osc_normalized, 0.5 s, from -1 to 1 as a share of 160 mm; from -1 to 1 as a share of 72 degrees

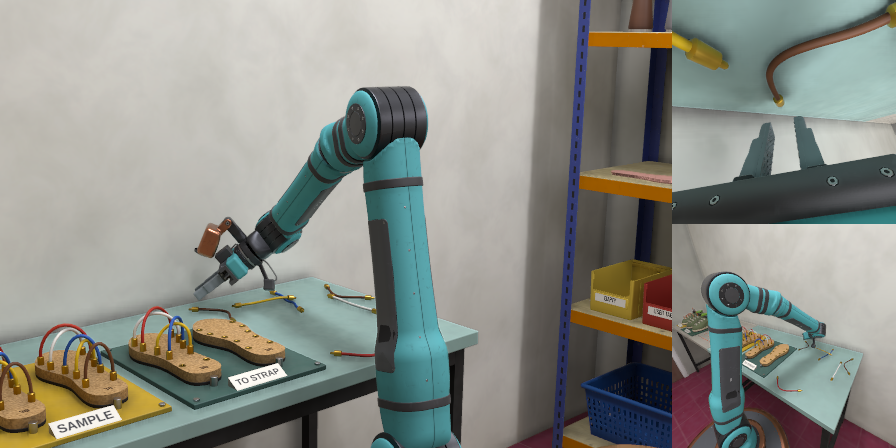R 746 25 47, 44 65 -62, -82 57 1, 24. Camera -980 1003 627, 77 -61 -21, -62 -79 1

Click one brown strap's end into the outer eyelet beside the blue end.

[0.016, 0.024, -0.155, 0.002, -0.009, 0.000, 0.56]
